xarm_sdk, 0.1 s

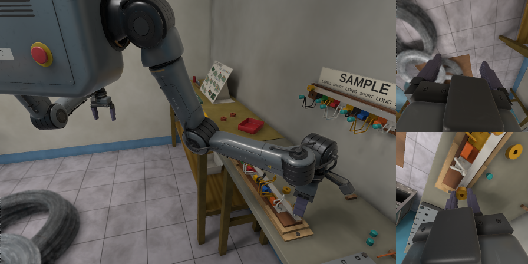R 4 -681 893, 0 0 -100, 90 -43 0, 25. L 505 238 912, 0 0 -100, 0 -100 0, 94. Base. Camera -493 -440 1387, 88 13 -46, 15 -99 0
right.set_servo_cartesian([4.0, -680.5, 892.8, 179.8, 0.1, 64.7])
right.set_gripper_position(230)
left.set_servo_cartesian([505.2, 238.4, 912.0, -180.0, 0.0, 0.0])
left.set_gripper_position(850)
base.move(0.0, 0.0, 0.0)

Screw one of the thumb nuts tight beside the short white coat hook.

right.set_servo_cartesian([5.7, -678.5, 889.0, 179.9, 0.1, 65.8])
right.set_gripper_position(0)
left.set_servo_cartesian([505.0, 238.3, 911.9, -180.0, 0.0, 0.0])
base.move(0.0, 0.1, 0.0)
